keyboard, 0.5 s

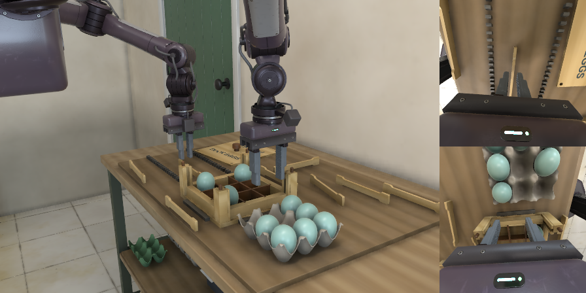R 93 304 816, 0 100 1, -87 0 -49, 52. L -113 351 1148, 0 100 0, 88 0 47, 16. Base. Camera 416, -1 28 96, 100 3 0

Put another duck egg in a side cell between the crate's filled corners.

R> d40 f9 s35
